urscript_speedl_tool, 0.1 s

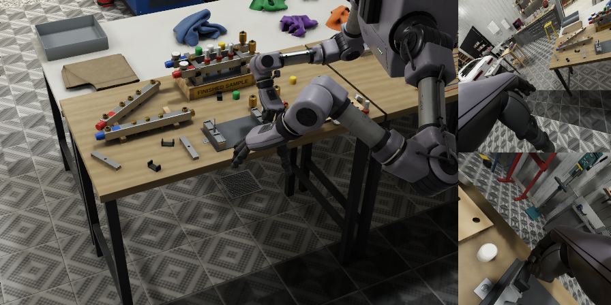R 152 1280 1827, -13 99 -5, 56 3 -83, 0, tips 15 38 124, 21 54 125, 5 52 125, -12 43 56, -28 40 51. L 77 877 1087, 0 100 0, 90 0 -44, 96, tips 15 12 123, 26 -105 124, 5 -106 125, -16 -106 122, -40 -102 103. Base. Camera 1335, 0 61 79, 100 1 0

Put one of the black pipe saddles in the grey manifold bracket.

speedl(in_tool([-0.010, -0.009, 0.010, -0.38, 0.35, 0.04]), a=5) # right
rq_move(255) # right
set_thumb([0.000, 0.000, 0.000]) # right
set_index([0.000, 0.000, 0.000]) # right
set_middle([0.000, 0.000, 0.000]) # right
set_ring([0.000, 0.000, 0.000]) # right
set_little([0.000, 0.000, 0.000]) # right
speedl(in_tool([0.000, 0.000, 0.000, 0.00, 0.00, 0.00]), a=5) # left
rq_move(0) # left
set_thumb([0.000, 0.000, 0.000]) # left
set_index([0.000, 0.000, 0.000]) # left
set_middle([0.000, 0.000, 0.000]) # left
set_ring([0.000, 0.000, 0.000]) # left
set_little([0.000, 0.000, 0.000]) # left
set_base([0.000, 0.000, 0.00])
